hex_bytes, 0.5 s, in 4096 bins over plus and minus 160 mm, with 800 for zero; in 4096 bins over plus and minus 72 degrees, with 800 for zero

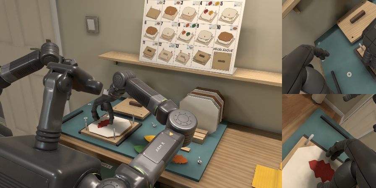R -164 524 969, 0 100 0, -87 0 49, 60, tips 15 9 125, 24 84 126, 6 84 126, -9 40 66, -21 39 59. L -284 428 1037, 0 100 0, -50 0 -87, 96, tips 15 12 123, 24 -106 124, 6 -106 125, -10 -40 66, -21 -39 60. Base. Camera 578, 0 39 92, 100 1 0

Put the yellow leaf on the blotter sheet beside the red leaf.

7D34EF6BC801803A945F08008008008008008008008008008008008008008008008048017FE800800800000800800800800800800800800800800800800800800800800800800
